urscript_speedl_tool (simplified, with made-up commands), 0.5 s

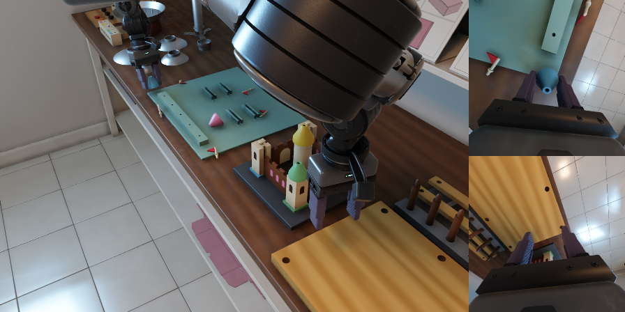R 149 527 509, 0 100 0, -96 0 -28, 57. L -321 711 1348, 15 95 -27, -80 -4 -59, 43. Base. Camera 748, -2 61 79, 100 4 0

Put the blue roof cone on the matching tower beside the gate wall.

right: speedl(in_tool([0.000, 0.000, 0.000, 0.00, 0.00, 0.00]), a=5)
right: rq_move(99)
left: speedl(in_tool([0.253, 0.001, -0.012, 0.02, -0.12, -0.01]), a=5)
left: rq_move(155)
set_base([0.000, 0.000, 0.000])
